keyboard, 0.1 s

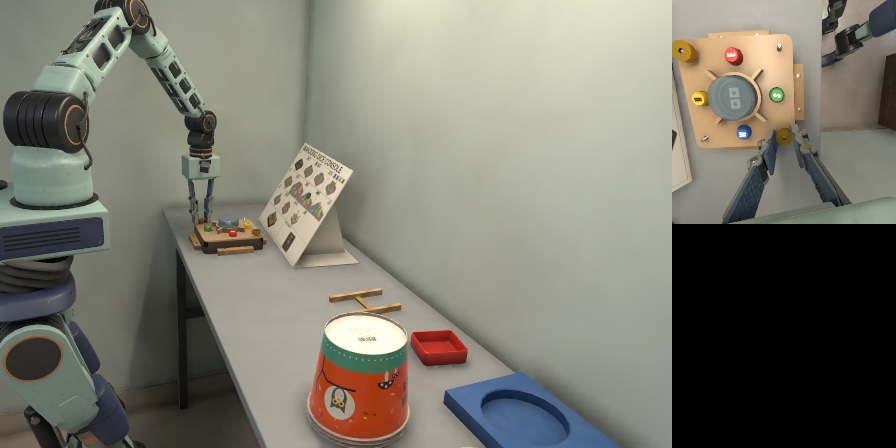R -367 480 1469, 0 100 0, -80 0 -59, 24. Base. Camera 543, 2 31 95, 100 -7 0

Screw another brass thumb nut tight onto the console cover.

> e3 x9
